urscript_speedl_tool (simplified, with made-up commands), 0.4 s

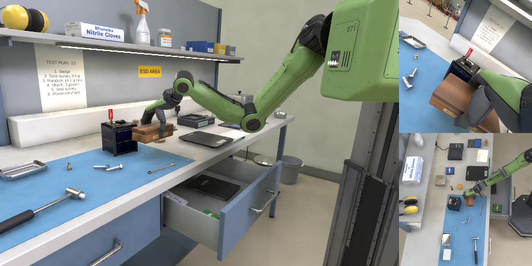R -163 242 882, -8 100 -3, -84 -5 53, 64, tips 16 9 125, 21 88 126, 4 88 125, -13 88 122. Camera 532, 1 26 96, 100 -4 0

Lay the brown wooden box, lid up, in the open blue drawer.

speedl(in_tool([-0.067, -0.157, 0.032, 0.08, -0.02, 0.04]), a=5)
rq_move(124)
set_thumb([-0.003, 0.000, 0.000])
set_index([0.000, 0.000, 0.000])
set_middle([0.000, 0.000, 0.000])
set_ring([0.002, -0.003, 0.000])
